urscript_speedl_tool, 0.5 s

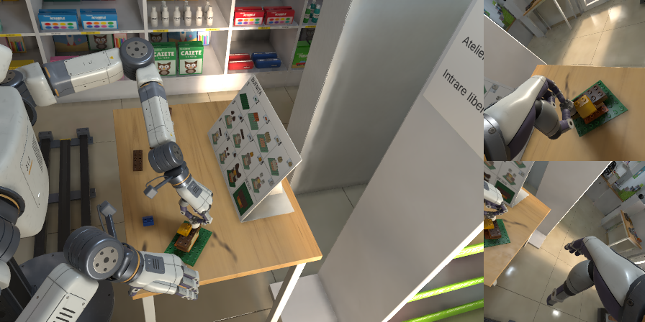R -67 768 357, 0 100 0, 97 0 25, 96, tips 15 -12 123, 21 106 124, 4 106 125, -13 107 122, -28 104 102. L -17 957 652, 1 100 0, -90 1 43, 8, tips 18 -31 107, 18 -62 109, 6 -45 63, -10 -42 56, -22 -42 51. Base. Camera 1035, 9 72 68, 99 -12 0

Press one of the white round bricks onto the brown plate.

speedl(in_tool([0.000, 0.000, 0.000, 0.00, 0.00, 0.00]), a=5) # right
rq_move(0) # right
set_thumb([0.000, 0.000, 0.000]) # right
set_index([0.000, 0.000, 0.000]) # right
set_middle([0.000, 0.000, 0.000]) # right
set_ring([0.000, 0.000, 0.000]) # right
set_little([0.000, 0.000, 0.000]) # right
speedl(in_tool([-0.001, 0.000, 0.023, 0.00, 0.00, 0.00]), a=5) # left
rq_move(255) # left
set_thumb([0.000, 0.000, 0.000]) # left
set_index([0.000, 0.000, 0.000]) # left
set_middle([0.000, 0.000, 0.000]) # left
set_ring([0.000, 0.000, 0.000]) # left
set_little([0.000, 0.000, 0.000]) # left
set_base([0.000, 0.000, 0.000])
